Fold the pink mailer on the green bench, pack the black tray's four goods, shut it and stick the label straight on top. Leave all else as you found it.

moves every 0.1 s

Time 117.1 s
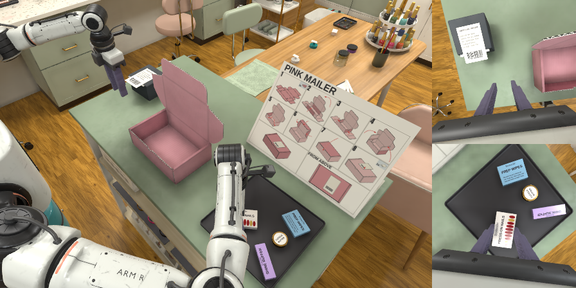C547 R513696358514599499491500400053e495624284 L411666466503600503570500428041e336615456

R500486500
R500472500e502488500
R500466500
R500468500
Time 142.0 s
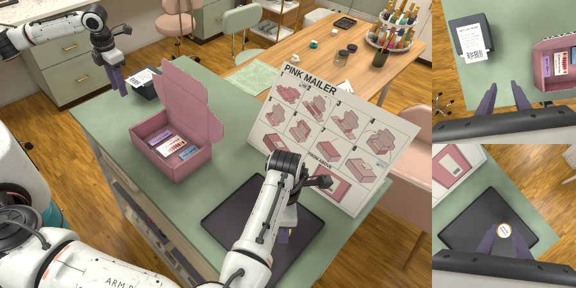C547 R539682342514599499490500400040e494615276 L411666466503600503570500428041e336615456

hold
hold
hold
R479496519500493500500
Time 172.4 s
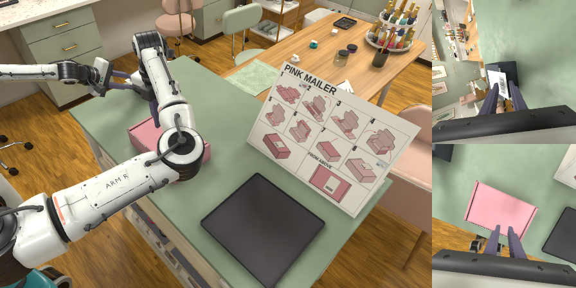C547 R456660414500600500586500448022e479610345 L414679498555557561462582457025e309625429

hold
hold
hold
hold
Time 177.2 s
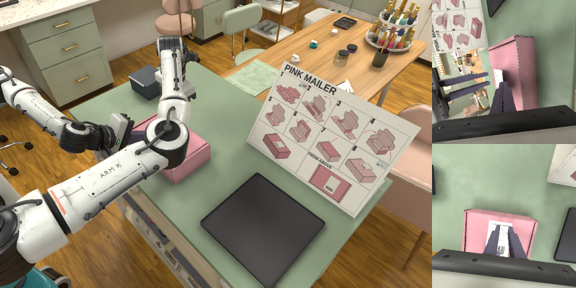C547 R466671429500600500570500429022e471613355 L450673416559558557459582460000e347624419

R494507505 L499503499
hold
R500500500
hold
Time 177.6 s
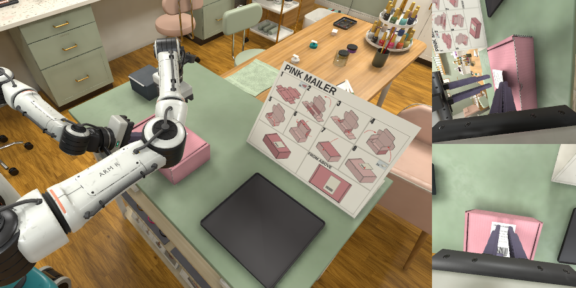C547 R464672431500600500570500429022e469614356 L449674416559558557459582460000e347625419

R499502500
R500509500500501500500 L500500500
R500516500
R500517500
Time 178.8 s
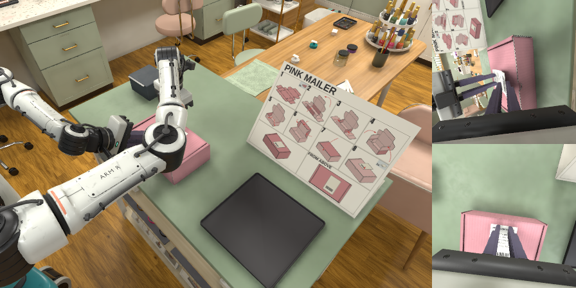C547 R464678431501600501569500428022e469617356 L448674415559558557459582460012e347625419

L485493486
L482492484
L484494485500500500497
L488506489
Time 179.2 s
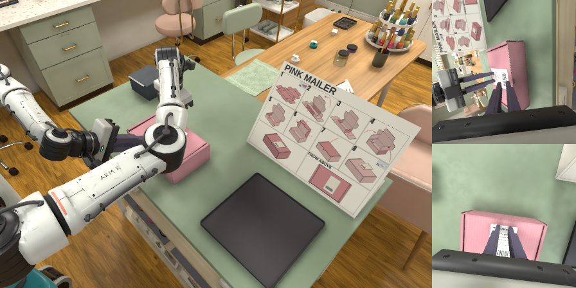C547 R464678431501600501569500428022e469617356 L441671408559557557459582460012e346623420

L493519493500499501495
L495526496
L496527496
L498525497500501500495
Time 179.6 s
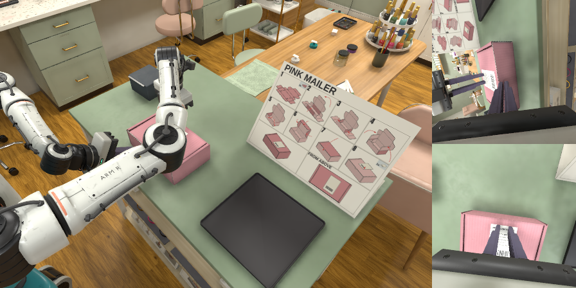C547 R464678431501600501569500428022e469617356 L439682406558558557459582460000e346629419

L500521499
L503513504
R499506499 L507504507
R495506495e504500497 L506501506
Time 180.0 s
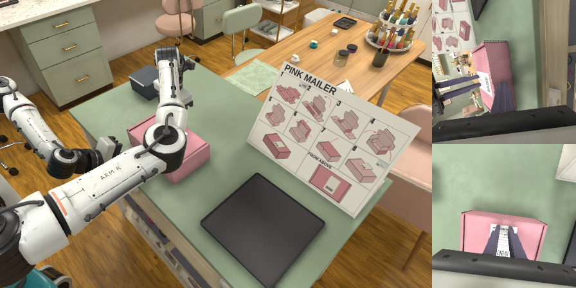C547 R464678431501600501569500428022e470617356 L441686408559557557459582460000e346631418

R489506490
R485506486 L501500501
R484506484
R485506484
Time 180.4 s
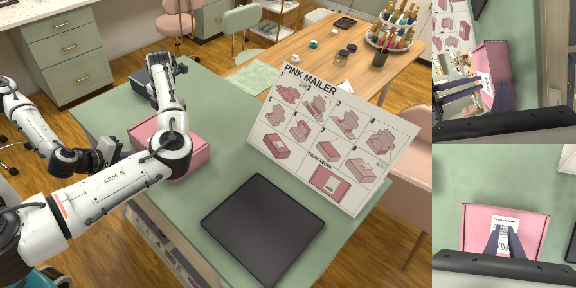C547 R458679426501600501569500428022e473618352 L441686408559558557459582460000e346631418

R485506485
R485506485
R485506485
R486506485
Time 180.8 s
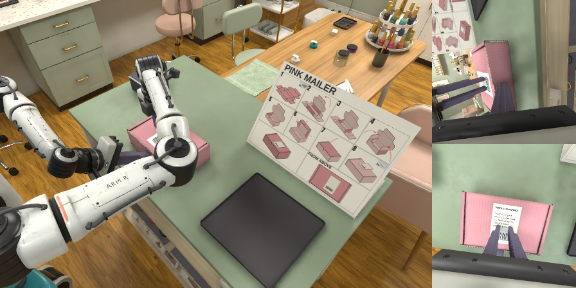C547 R453679420502600502569500428022e476619349 L441686408559558557459582460000e346631418

R485506485
R485505485
R486505486
R490505490
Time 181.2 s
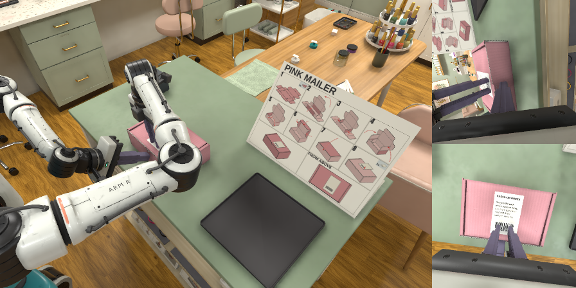C547 R448679415501600502569500428022e477621346 L441686408559558557459582460000e346631418

hold
R498505497
hold
R499503497498500501505 L500499500500500500510
R500491496 L494496496500500500507e500494502
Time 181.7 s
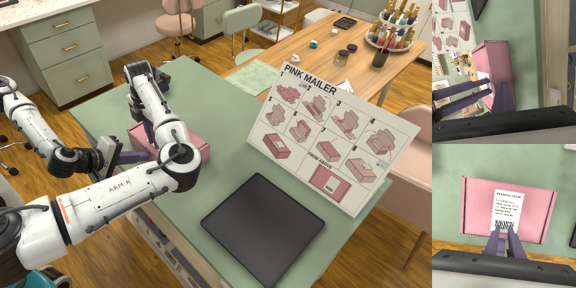C547 R447679415501600501569500428022e477621346 L441686408559558557459582460000e346631418

R503478494499500501526e505487496 L486491493500500500536e496493504
R513467487 L478485497
R521465478500500501523 L473480504500499500540
R525464473e518480473 L470478508500500500540
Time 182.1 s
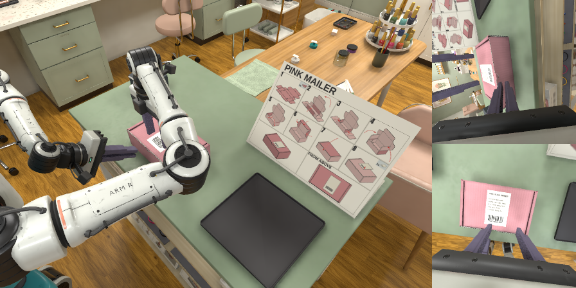C547 R454665407500600501570501428070e482615341 L430678407559558557459582460018e341628422

R525467474e516476474 L472478508500500500540
R515480484e508484484 L482486505500500500540e487492506
R505494494 L494496502500499500523e497498502
hold
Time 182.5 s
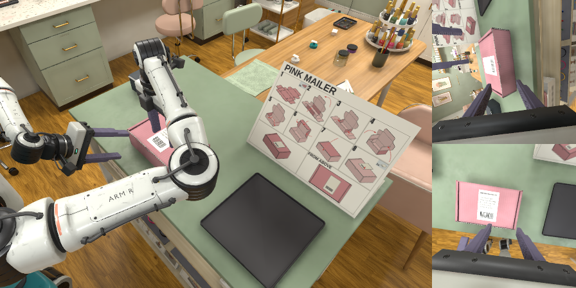C547 R459658402499600500570501428070e486609333 L424674409559557557459582459070e334624425

R500500501
hold
hold
hold
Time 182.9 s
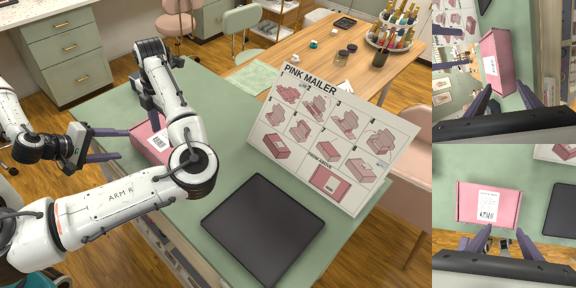C547 R459658402499600500569500428070e486608334 L424673409559557557459582460070e334624425

hold
hold
hold
hold
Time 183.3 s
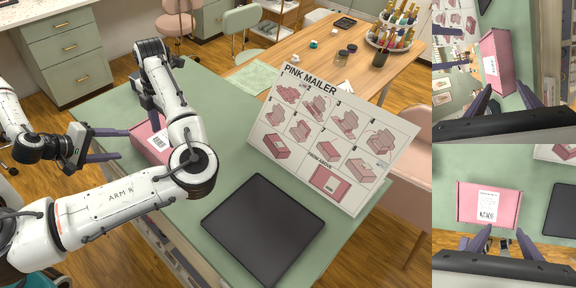C547 R459658402500600500569500428070e486608334 L424674409559557557459582460070e334624425

hold
hold
hold
hold
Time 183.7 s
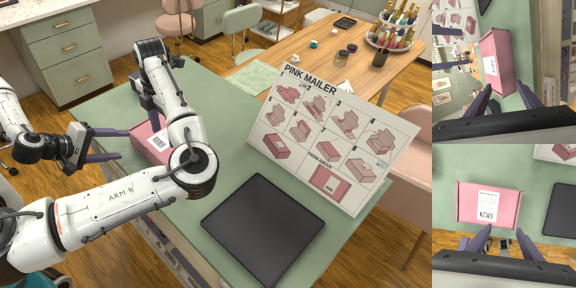C547 R459658402500600500569500428070e486608334 L424674409559557557459582460070e334624425

done
